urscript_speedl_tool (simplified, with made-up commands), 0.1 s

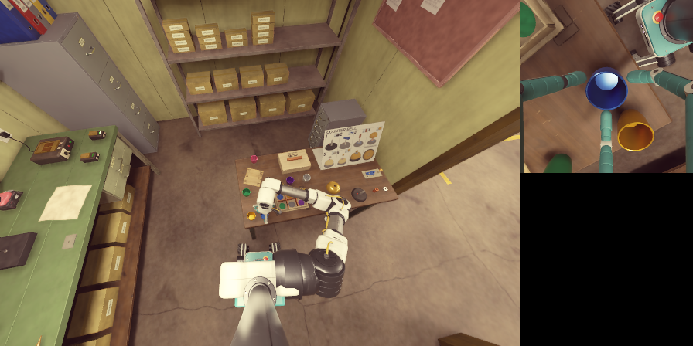R 25 1071 283, 0 100 0, -82 0 -58, 57, tips 0 -34 199, 31 18 200, -30 17 200. Base. Camera 1940, 0 88 47, 100 0 0

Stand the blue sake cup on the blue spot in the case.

speedl(in_tool([0.000, 0.000, 0.000, 0.00, 0.00, 0.00]), a=5)
rq_move(185)
set_thumb([0.000, 0.015, 0.000])
set_index([-0.011, -0.017, 0.000])
set_middle([0.021, -0.012, 0.001])
set_base([0.000, 0.000, 0.00])
